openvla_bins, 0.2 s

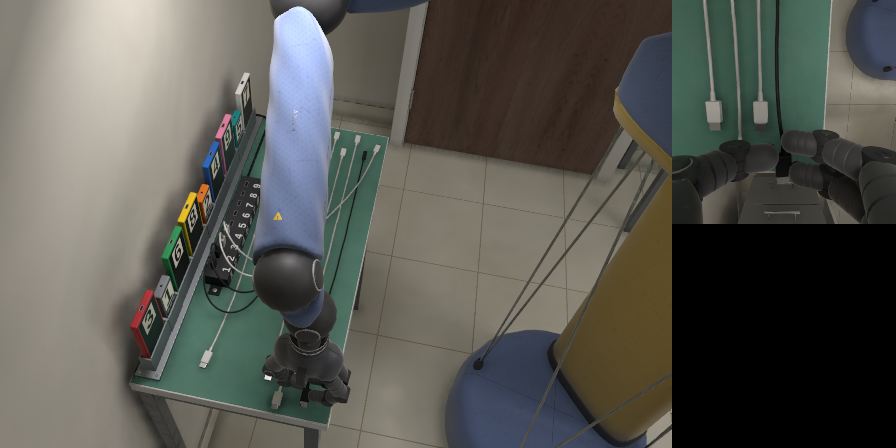R -49 285 1106, -5 60 80, 97 23 -12, 5, tips 0 -16 159, 15 7 160, -15 16 160. Base. Camera 1889, 4 -61 -79

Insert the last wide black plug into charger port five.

130 115 117 122 120 134 0 128 128 128 128 128 128 128 128 128 128 128 128
